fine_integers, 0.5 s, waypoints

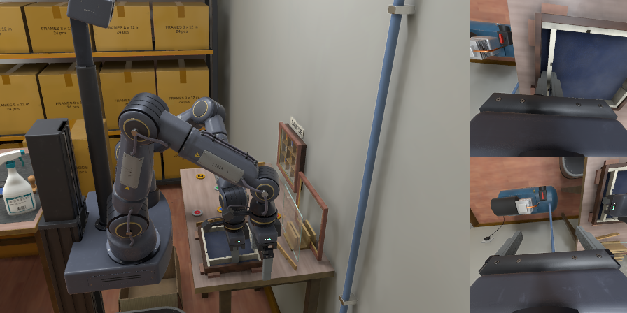R 399 -380 202, 0 0 -100, 0 100 0, 110. L 372 -168 37, 3 0 -100, 0 100 0, 6. Base. Camera 179 -1153 876, 17 89 -43, 98 -18 1
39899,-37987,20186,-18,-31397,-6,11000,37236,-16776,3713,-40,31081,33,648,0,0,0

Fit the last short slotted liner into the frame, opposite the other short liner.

39909,-38009,20171,-17,-31406,10,11000,37362,-16745,2497,-35,31352,13,48,-4,-1,0
